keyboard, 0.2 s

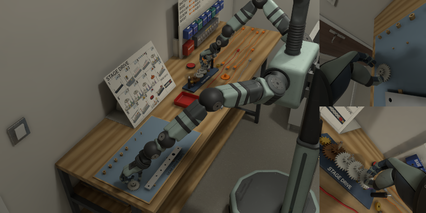R 193 1124 1813, -1 100 0, -81 0 59, 14, tips 13 24 104, 20 51 106, 5 50 105, -8 34 54. L -189 1156 992, 0 100 -1, 100 0 5, 40, tips 12 -13 104, 20 -65 105, 5 -66 105, -9 -34 55. Base. Camera 1203, -4 62 79, 100 7 0

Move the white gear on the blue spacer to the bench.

R> r1 x14 thumb 0 3 -1 index 0 -1 -1 middle 0 -1 -1 ring 0 0 -1
